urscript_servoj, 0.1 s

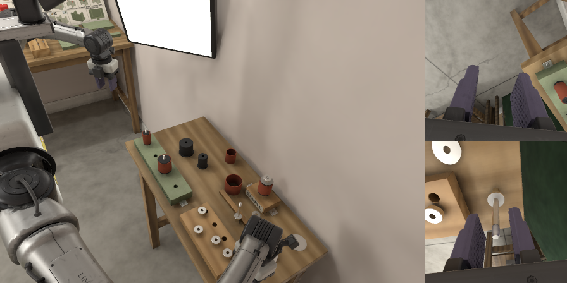R joints 82 81 -95 107 85 -78 27, 427 -480 88, 0 0 -100, 0 -100 0, 30. L joints 99 80 -98 135 92 -90 99, 351 350 190, 0 0 -100, 70 -72 0, 39. Torso joints 273. Base. Camera 131 -699 842, 42 61 -67, 85 -53 6
servoj([1.4230, 1.4052, -1.6621, 1.8712, 1.4812, -1.3542, 0.4756]) # right
rq_move(174) # right
servoj([1.7322, 1.3908, -1.7047, 2.3484, 1.6077, -1.5691, 1.7293]) # left
rq_move(149) # left
set_torso([0.273])
set_base([0.000, 0.000, 0.0000])

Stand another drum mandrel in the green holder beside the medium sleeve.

servoj([1.3862, 1.3905, -1.6751, 1.8528, 1.4604, -1.3058, 0.4774]) # right
